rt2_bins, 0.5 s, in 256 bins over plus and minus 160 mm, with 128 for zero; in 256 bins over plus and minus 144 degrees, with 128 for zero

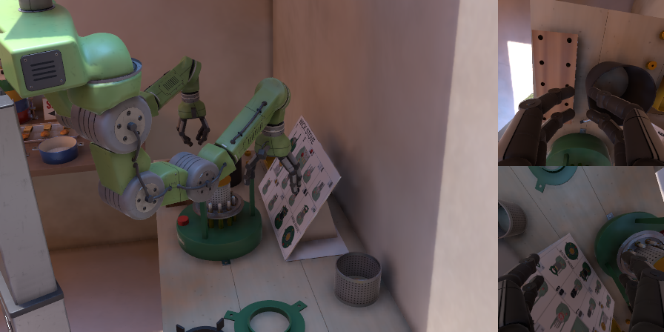R 543 -70 245, 0 0 -100, -59 81 0, 118, tips 19 -67 147, 18 67 147, -18 66 147, -18 -66 147. L 570 437 162, 1 0 -100, 95 -30 1, 18, tips 18 17 146, 18 -17 146, -18 -16 146, -18 16 146. Base. Camera -235 -1167 1034, 47 74 -48, 83 -55 -2

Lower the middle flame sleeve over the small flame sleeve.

0 159 42 99 128 128 128 0 128 128 128 128 128 128 128 128 128 128 128 128 128 128 128 128 128 128 219 128 128 128 128 128 128 128 128 128 128 128 128 128 128 128
